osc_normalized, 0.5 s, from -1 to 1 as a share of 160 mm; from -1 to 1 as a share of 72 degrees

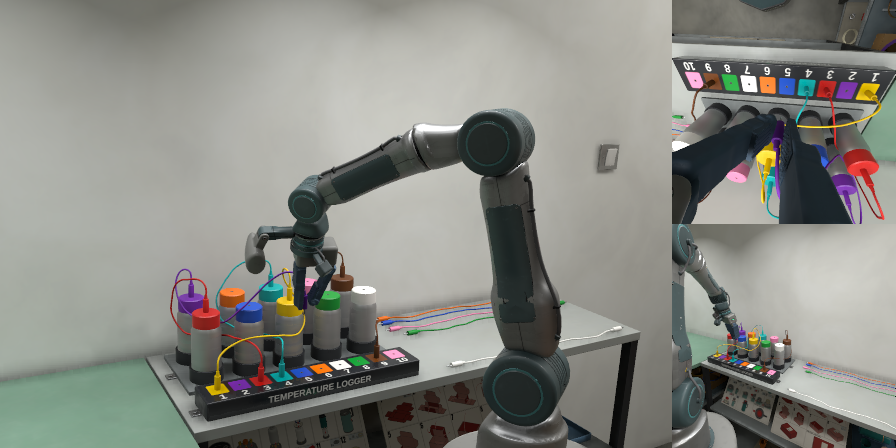R 516 100 210, 28 -15 -95, 47 88 0, 11. Base. Camera -544 979 691, 72 -66 -22, -67 -74 3

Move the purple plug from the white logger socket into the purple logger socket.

[0.220, 0.676, -0.315, -0.003, -0.012, -0.163, 1.00, 0.000, 0.000, 0.000]
